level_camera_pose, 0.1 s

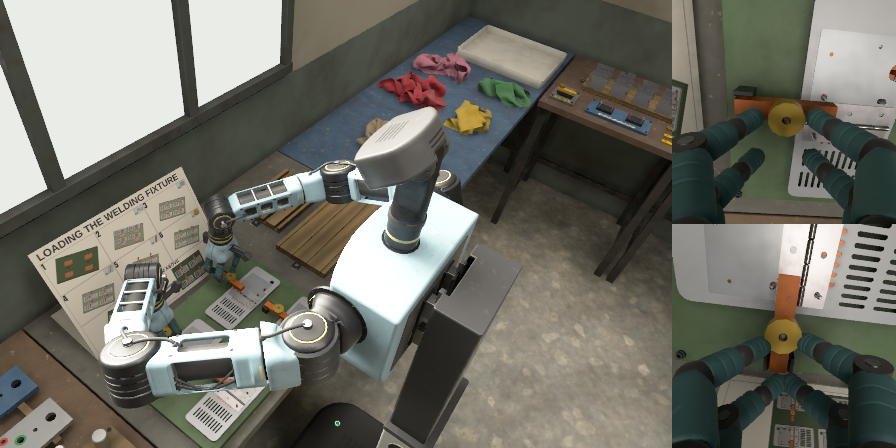R -190 1105 899, -1 100 0, -46 0 -89, 18, tips 17 -17 129, 19 17 131, -19 5 130, -19 -5 130. L -309 1107 688, 1 100 0, 86 -1 -51, 32, tips 19 24 131, 19 -24 131, -19 -24 131, -19 24 131. Base. Camera 1139, 7 70 71, 99 -10 0
R453776475499600500454500411018t500500500i500500500m500500500r500500500 L423777422501600500586499449032t500500500i500500500m500500500r500500500 B500500500

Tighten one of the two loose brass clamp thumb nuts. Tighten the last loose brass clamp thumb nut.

R454776475500600500450500414002t502520491i499465480m500470478r500530479 L423777422501600500586499449033t500501500i500499500
